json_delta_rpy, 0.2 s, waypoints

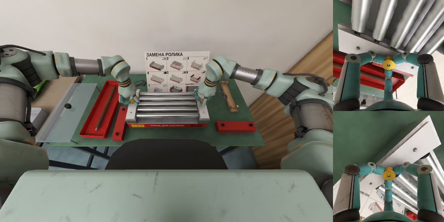R 500 -210 130, 0 0 -100, -30 96 0, 21, tips 0 -18 131, 17 9 132, -15 9 132. L 498 200 130, 0 0 -100, -59 -81 0, 21, tips 0 18 131, 16 -8 132, -16 -9 131. Base. Head 0 57. Camera 99 1 659, 54 0 -84, 0 -100 0

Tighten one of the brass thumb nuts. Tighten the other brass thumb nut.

{"right": {"position": {"x": -1.1, "y": -1.5, "z": 1.3}, "rotation": {"roll": 0.0, "pitch": 0.0, "yaw": -35.4}, "grip": 0.04, "thumb": {"thumb_x": 0.0, "thumb_y": 13.5, "thumb_z": -9.0}, "index": {"index_x": -19.5, "index_y": -11.0, "index_z": -16.0}, "middle": {"middle_x": 19.2, "middle_y": -11.2, "middle_z": -15.3}}, "left": {"position": {"x": -1.6, "y": 0.0, "z": 1.6}, "rotation": {"roll": -0.1, "pitch": 0.1, "yaw": -35.6}, "grip": 0.05, "thumb": {"thumb_x": 0.0, "thumb_y": -13.9, "thumb_z": -9.1}, "index": {"index_x": -19.9, "index_y": 11.4, "index_z": -15.5}, "middle": {"middle_x": 20.0, "middle_y": 9.6, "middle_z": -15.0}}, "base": {"forward": -0.4, "left": 0.3, "turn_left": 0.0}, "head": {"pan": -0.7, "tilt": -0.7}}
